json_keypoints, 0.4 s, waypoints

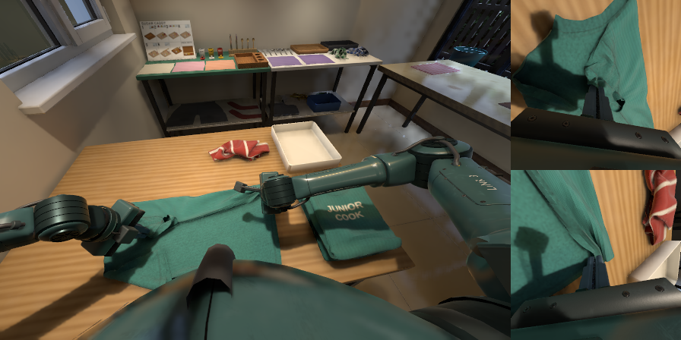R 456 -106 827, 58 0 -81, 81 -7 58, 2. L 379 247 840, 30 -13 -94, 72 -61 32, 3. Base. Head -10 46. Camera 108 -13 1311, 68 -12 -72, -17 -99 0
{"right": {"points": [386.4, -105.6, 924.6, 447.3, -104.8, 820.7, 465.3, -106.4, 833.5]}, "left": {"points": [342.2, 263.0, 953.2, 386.8, 240.4, 843.6, 370.5, 254.2, 836.4]}, "base": [0.0, 0.0, 0.000], "head": [-0.173, 0.804]}

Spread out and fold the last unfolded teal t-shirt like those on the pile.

{"right": {"points": [415.5, -105.2, 949.1, 462.1, -104.6, 838.1, 479.8, -106.1, 847.3]}, "left": {"points": [385.0, 238.7, 1011.6, 423.7, 225.8, 898.2, 405.6, 236.2, 892.9]}, "base": [-0.1, 0.0, 0.000]}
